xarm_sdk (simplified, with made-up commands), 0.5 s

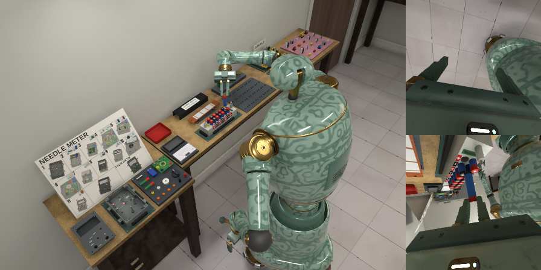R 539 -50 948, -56 66 -49, -77 -64 1, 17. L 109 340 497, 0 0 -100, 1 -100 0, 110. Base. Camera -347 895 1983, 53 -46 -71, -71 -70 -7
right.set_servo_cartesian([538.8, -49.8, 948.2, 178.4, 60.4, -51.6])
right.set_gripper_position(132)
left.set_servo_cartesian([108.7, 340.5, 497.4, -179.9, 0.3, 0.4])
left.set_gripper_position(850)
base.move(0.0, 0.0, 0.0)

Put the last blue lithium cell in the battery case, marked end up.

right.set_servo_cartesian([537.5, -49.9, 932.9, 180.2, 60.4, -49.6])
right.set_gripper_position(87)
left.set_servo_cartesian([108.5, 340.6, 497.3, -179.9, 0.2, 0.4])
